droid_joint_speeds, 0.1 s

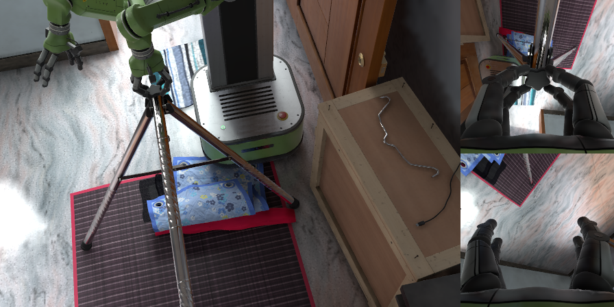R joints 77 -24 75 73 142 128 105, 217 -630 811, 22 -32 -92, 67 -64 38, 126, tips 18 -74 147, 18 74 147, -18 74 147, -18 -74 147. L joints -58 63 23 20 130 132 -73, 419 -334 875, 3 1 -100, 13 -99 0, 22, tips 19 19 145, 18 -19 145, -18 -19 145, -18 20 146. Torso joints 548. Camera 1465 -229 2064, -55 5 -84, 19 98 -6

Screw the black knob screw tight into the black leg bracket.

[0.00, 0.00, 0.00, 0.00, 0.00, 0.00, 0.00, 0.00, 0.000, 0.000, 0.000, 0.000, 0.000, 0.000, 0.000, 0.000, 0.000, 0.000, 0.000, 0.000, 0.01, 0.03, 0.23, -0.41, 0.19, -0.24, -1.94, 0.95, 0.000, 0.000, 0.000, 0.000, 0.000, 0.000, 0.000, 0.000, 0.000, 0.000, 0.000, 0.000, 0.001]
